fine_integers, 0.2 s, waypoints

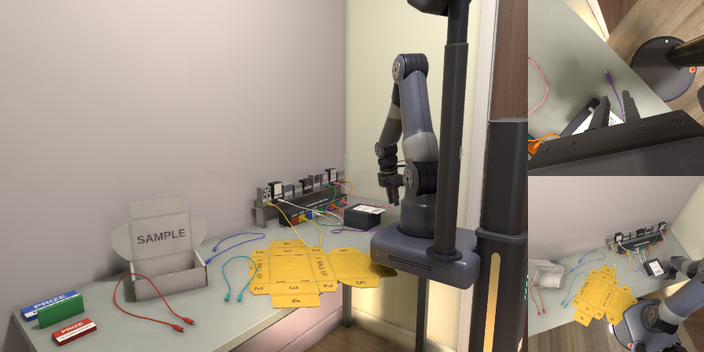R 278 -236 119, -9 -17 -98, -87 49 0, 25. Base. Camera -407 1165 549, 70 -69 -20, -70 -71 -4
27824,-23603,11865,14959,-25667,1526,2490,0,0,0

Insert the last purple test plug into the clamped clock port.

27251,-23516,11844,14826,-25703,1482,2490,2,3,0
